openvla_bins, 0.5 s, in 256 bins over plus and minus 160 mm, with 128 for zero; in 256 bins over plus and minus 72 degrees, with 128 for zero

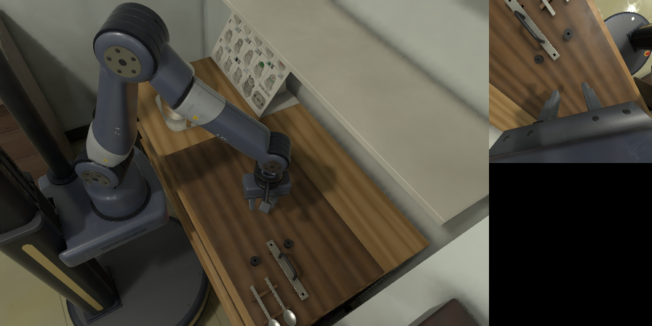R 46 109 876, -7 59 81, -99 9 -15, 44. Base. Camera 907, 7 -59 -80

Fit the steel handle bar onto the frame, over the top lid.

172 206 103 129 113 107 101 128 128 128
